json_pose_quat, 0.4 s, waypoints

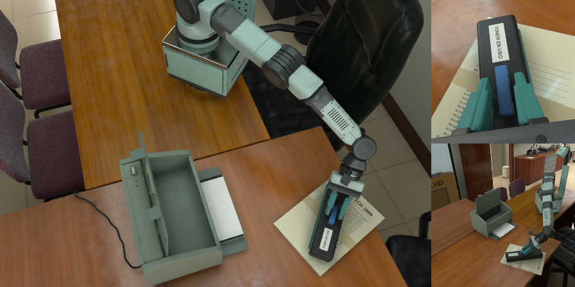R 337 626 73, 73 7 -68, 9 -100 0, 29. Camera 888 504 1235, -45 -24 -86, -46 89 -1
{"arm": {"position": [0.337, 0.626, 0.073], "rotation": [0.017, -0.916, -0.044, -0.398], "gripper": 0.029}}

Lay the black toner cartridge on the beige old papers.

{"arm": {"position": [0.336, 0.626, 0.075], "rotation": [0.021, -0.915, -0.049, -0.399], "gripper": 0.070}}
